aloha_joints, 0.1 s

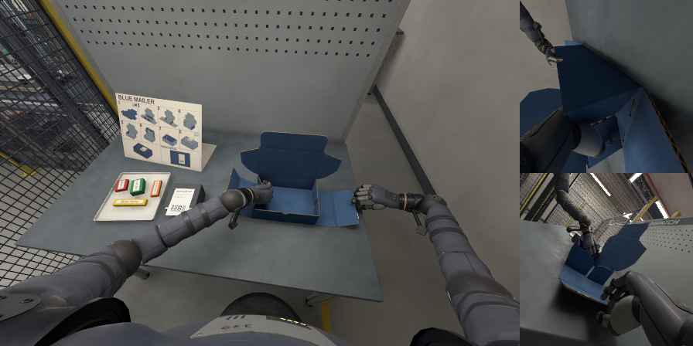R joints 24 37 -9 47 111 -86 -106, 514 -344 40, 19 53 -83, 26 79 56, 14, tips 15 29 124, 21 64 125, 5 50 117, -12 55 117, -28 67 109. L joints 26 25 -58 92 20 -33 -56, 559 30 28, 81 7 -58, 5 98 17, 0, tips 16 -39 123, 18 -53 126, 4 -48 124, -12 -45 120, -28 -48 109. Torso joints 824. Base. Head 4 51. Camera 121 5 680, 63 5 -77, 8 -100 0
[0.460, 0.440, -1.005, 1.602, 0.357, -0.575, -0.984, 0.00, 0.016, -0.039, 0.123, 0.018, -0.053, 0.126, 0.004, -0.048, 0.124, -0.012, -0.045, 0.120, -0.028, -0.048, 0.109, 0.410, 0.651, -0.153, 0.826, 1.932, -1.493, -1.845, 0.14, 0.015, 0.029, 0.124, 0.021, 0.064, 0.125, 0.005, 0.050, 0.117, -0.012, 0.055, 0.117, -0.028, 0.067, 0.109, 0.824, 0.000, 0.000, 0.000, 0.076, 0.889]

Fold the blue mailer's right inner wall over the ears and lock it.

[0.458, 0.432, -1.018, 1.572, 0.359, -0.540, -0.997, 0.00, 0.018, -0.067, 0.110, 0.019, -0.034, 0.118, 0.004, -0.043, 0.121, -0.012, -0.045, 0.120, -0.028, -0.048, 0.109, 0.428, 0.626, -0.182, 0.804, 1.908, -1.488, -1.846, 0.24, 0.015, 0.029, 0.124, 0.021, 0.064, 0.125, 0.004, 0.071, 0.127, -0.013, 0.068, 0.123, -0.028, 0.067, 0.109, 0.823, 0.000, 0.000, 0.000, 0.075, 0.889]
